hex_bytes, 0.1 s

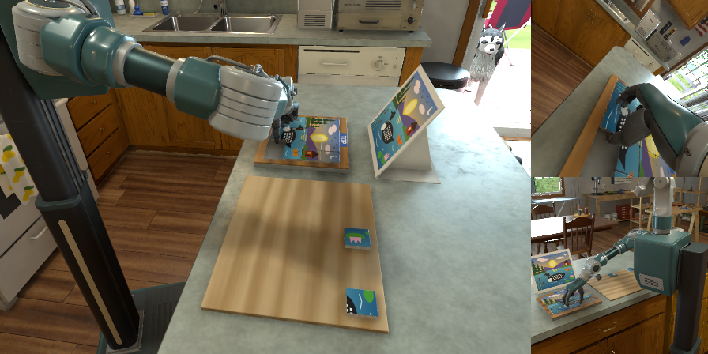R 27 507 939, 3 99 16, 16 -16 97, 59, tips 15 9 125, 24 83 125, 7 83 125, -10 40 66, -21 39 59. Base. Camera 1472, -1 58 81, 100 2 0

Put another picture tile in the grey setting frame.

7FC806801800800800681800800800800800800800800800800800800800800800800800800
